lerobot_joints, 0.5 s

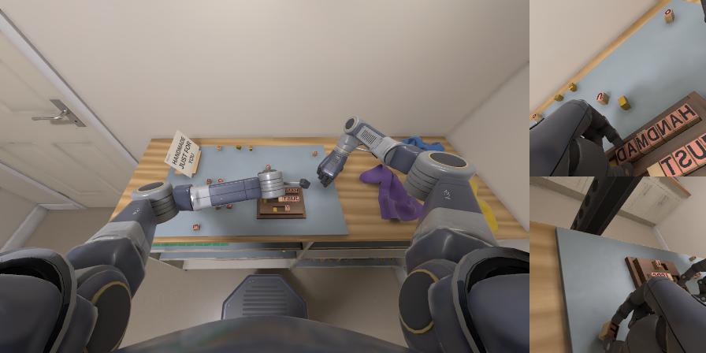R joints 29 74 -100 32 115 -98 -137, 513 -263 48, 0 0 -100, -75 66 0, 7, tips 15 31 124, 15 62 125, 7 44 73, -10 40 65, -21 39 59. L joints 11 54 -90 89 18 -83 81, 474 -31 53, -2 1 -100, -100 -1 2, 10, tips 15 -28 125, 15 -62 125, 7 -45 62, -10 -43 56, -22 -42 51. Torso joints 662. Base. Head 0 54. Camera 107 -1 663, 58 0 -82, 0 -100 0
{"right_j1.pos": 29.3, "right_j2.pos": 74.0, "right_j3.pos": -99.7, "right_j4.pos": 32.3, "right_j5.pos": 115.2, "right_j6.pos": -98.1, "right_j7.pos": -136.9, "right_grip.pos": 7, "right_thumb_x.pos": 15.1, "right_thumb_y.pos": 31.0, "right_thumb_z.pos": 124.2, "right_index_x.pos": 15.4, "right_index_y.pos": 62.0, "right_index_z.pos": 125.4, "right_middle_x.pos": 6.6, "right_middle_y.pos": 43.9, "right_middle_z.pos": 73.1, "right_ring_x.pos": -10.2, "right_ring_y.pos": 40.1, "right_ring_z.pos": 65.1, "right_little_x.pos": -21.1, "right_little_y.pos": 39.0, "right_little_z.pos": 58.8, "left_j1.pos": 11.5, "left_j2.pos": 53.8, "left_j3.pos": -90.0, "left_j4.pos": 89.0, "left_j5.pos": 18.2, "left_j6.pos": -83.2, "left_j7.pos": 80.7, "left_grip.pos": 10, "left_thumb_x.pos": 14.7, "left_thumb_y.pos": -28.2, "left_thumb_z.pos": 124.5, "left_index_x.pos": 15.5, "left_index_y.pos": -61.5, "left_index_z.pos": 125.2, "left_middle_x.pos": 6.9, "left_middle_y.pos": -44.8, "left_middle_z.pos": 62.3, "left_ring_x.pos": -9.9, "left_ring_y.pos": -43.2, "left_ring_z.pos": 55.5, "left_little_x.pos": -21.8, "left_little_y.pos": -41.6, "left_little_z.pos": 51.0, "t1.pos": 661.8, "forward.pos": 0.0, "left.pos": 0.0, "turn_left.pos": 0.0, "pan.pos": -0.1, "tilt.pos": 54.5}

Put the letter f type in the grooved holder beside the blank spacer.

{"right_j1.pos": 53.4, "right_j2.pos": 77.6, "right_j3.pos": -98.9, "right_j4.pos": 73.0, "right_j5.pos": 112.2, "right_j6.pos": -70.4, "right_j7.pos": -107.6, "right_grip.pos": 0, "right_thumb_x.pos": 16.1, "right_thumb_y.pos": 43.2, "right_thumb_z.pos": 121.1, "right_index_x.pos": 17.3, "right_index_y.pos": 51.6, "right_index_z.pos": 121.7, "right_middle_x.pos": 6.7, "right_middle_y.pos": 44.0, "right_middle_z.pos": 67.2, "right_ring_x.pos": -10.1, "right_ring_y.pos": 40.1, "right_ring_z.pos": 59.9, "right_little_x.pos": -20.0, "right_little_y.pos": 39.3, "right_little_z.pos": 54.8, "left_j1.pos": 12.6, "left_j2.pos": 55.4, "left_j3.pos": -88.2, "left_j4.pos": 92.7, "left_j5.pos": 20.0, "left_j6.pos": -86.6, "left_j7.pos": 79.3, "left_grip.pos": 17, "left_thumb_x.pos": 14.6, "left_thumb_y.pos": -24.7, "left_thumb_z.pos": 124.5, "left_index_x.pos": 14.5, "left_index_y.pos": -67.8, "left_index_z.pos": 125.3, "left_middle_x.pos": 6.9, "left_middle_y.pos": -42.7, "left_middle_z.pos": 69.8, "left_ring_x.pos": -9.8, "left_ring_y.pos": -40.9, "left_ring_z.pos": 61.8, "left_little_x.pos": -20.9, "left_little_y.pos": -39.4, "left_little_z.pos": 56.2, "t1.pos": 662.2, "forward.pos": -0.2, "left.pos": 0.1, "turn_left.pos": 0.0, "pan.pos": -0.1, "tilt.pos": 54.4}
